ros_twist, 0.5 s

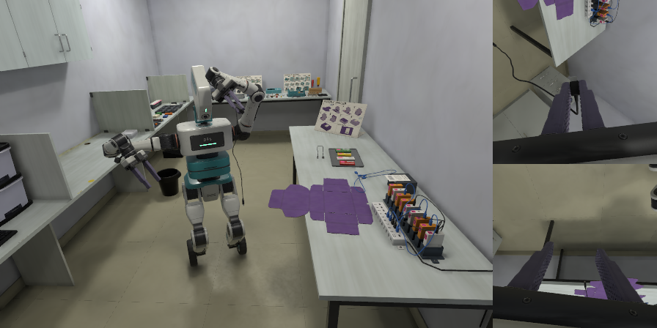R 427 -329 212, 33 47 -82, -82 57 0, 70. L 477 132 538, 75 33 -58, 20 72 67, 15. Base. Camera 1809 -203 860, -88 23 -40, 28 96 -6

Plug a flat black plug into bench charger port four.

right_twist: {linear: {x: -0.001, y: -0.001, z: 0.000}, angular: {x: 0.00, y: 0.00, z: 0.00}}
right_gripper: {position: 0.070}
left_twist: {linear: {x: 0.000, y: -0.002, z: -0.001}, angular: {x: 0.00, y: 0.00, z: 0.00}}
left_gripper: {position: 0.000}
cmd_vel: {linear: {x: 0.085, y: -0.005}, angular: {z: -0.216}}
